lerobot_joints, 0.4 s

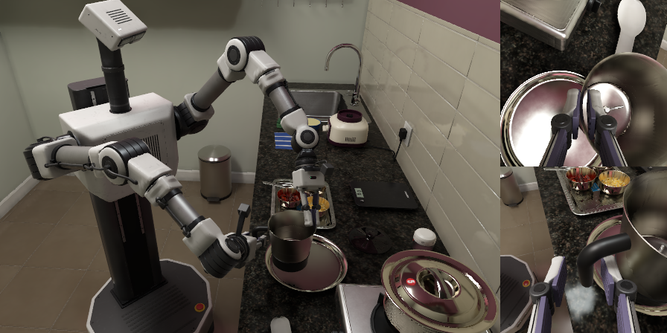R joints 112 -16 53 65 -87 52, 613 85 138, -39 78 -49, 88 47 5, 36. L joints 141 6 93 57 -25 107, 702 209 191, 54 -38 -75, -39 -90 18, 7. Torso joints 622. Camera 1173 -418 801, -65 57 -50, 66 76 0
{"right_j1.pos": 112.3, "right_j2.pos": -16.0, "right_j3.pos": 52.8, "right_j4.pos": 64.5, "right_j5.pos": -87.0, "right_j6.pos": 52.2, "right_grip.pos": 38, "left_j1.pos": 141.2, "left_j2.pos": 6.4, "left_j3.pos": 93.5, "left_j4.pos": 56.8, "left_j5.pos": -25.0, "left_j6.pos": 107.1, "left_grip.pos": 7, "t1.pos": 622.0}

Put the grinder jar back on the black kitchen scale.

{"right_j1.pos": 113.0, "right_j2.pos": -14.3, "right_j3.pos": 53.1, "right_j4.pos": 63.5, "right_j5.pos": -88.1, "right_j6.pos": 51.7, "right_grip.pos": 38, "left_j1.pos": 141.3, "left_j2.pos": 6.5, "left_j3.pos": 93.5, "left_j4.pos": 56.7, "left_j5.pos": -25.4, "left_j6.pos": 107.3, "left_grip.pos": 0, "t1.pos": 622.2}
